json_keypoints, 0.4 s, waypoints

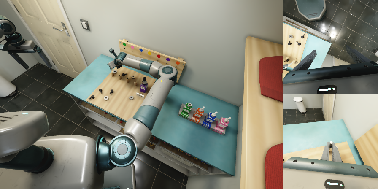R 795 -138 142, 55 42 -72, 60 -80 0, 10. L 640 290 307, 0 0 -100, 0 100 0, 128. Base. Camera -26 -279 894, 56 -9 -82, -11 -99 4
{"right": {"points": [729.0, -188.1, 229.2, 786.0, -126.1, 142.4, 803.9, -149.7, 142.3]}, "left": {"points": [640.4, 289.9, 426.7, 640.1, 363.8, 306.6, 640.3, 215.8, 306.7]}, "base": [0.0, 0.0, 0.000]}

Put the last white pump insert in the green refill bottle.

{"right": {"points": [728.2, -188.0, 277.7, 786.7, -127.2, 191.4, 802.8, -148.5, 191.4]}, "left": {"points": [640.2, 289.7, 426.7, 640.0, 363.7, 306.7, 640.1, 215.7, 306.8]}, "base": [0.0, -0.1, 0.000]}
